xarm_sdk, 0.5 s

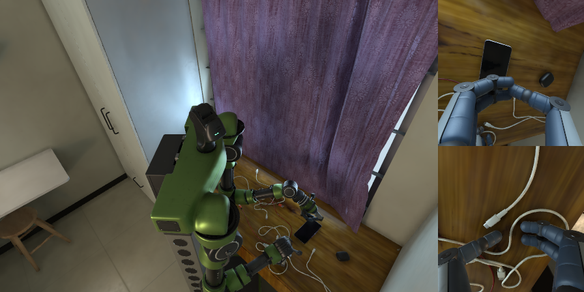R 341 -3 1, -1 -3 -100, -32 -95 3, 28, tips 0 -22 129, 12 23 131, -12 23 131. L 505 154 116, 35 -6 -93, 77 -55 33, 0, tips 0 4 128, 12 -4 130, -12 -4 130. Base. Camera 192 -611 1279, -15 76 -64, 99 11 -9
right.set_servo_cartesian([340.8, -3.4, 0.8, 178.3, -0.1, -18.8])
right.set_gripper_position(187)
right.move_thumb(0.0, -22.3, 128.8)
right.move_index(11.5, 22.5, 130.9)
right.move_middle(-11.5, 22.5, 130.9)
left.set_servo_cartesian([504.9, 154.2, 116.2, 160.8, -8.4, 57.3])
left.set_gripper_position(0)
left.move_thumb(0.0, 4.0, 128.0)
left.move_index(11.5, -4.2, 130.1)
left.move_middle(-11.5, -4.2, 130.1)
base.move(0.0, 0.0, 0.0)

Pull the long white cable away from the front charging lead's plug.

right.set_servo_cartesian([340.1, -4.7, -1.5, 177.7, 0.0, -18.8])
right.set_gripper_position(83)
right.move_thumb(0.0, -14.7, 129.8)
right.move_index(11.5, 13.7, 130.9)
right.move_middle(-11.5, 13.7, 130.9)
left.set_servo_cartesian([505.3, 154.2, 116.1, 160.8, -8.4, 57.3])
left.move_thumb(0.0, 4.9, 127.8)
left.move_index(11.5, -3.5, 129.7)
left.move_middle(-11.5, -3.5, 129.7)
base.move(-0.1, 0.2, 0.0)
